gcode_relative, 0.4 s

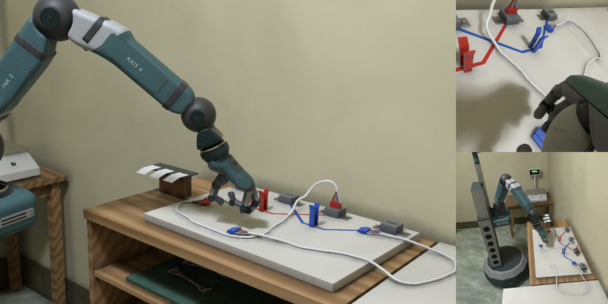R 352 -481 61, 10 26 -96, 20 -95 -24, 24, tips 16 20 107, 16 74 108, 6 43 75. Base. Camera -754 -1106 505, 84 48 -24, 50 -86 2

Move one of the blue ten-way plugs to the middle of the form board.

G91 G1 X-9.1 Y-6.9 Z3.4 A-15.3 B11.4 C24.8 S24.8
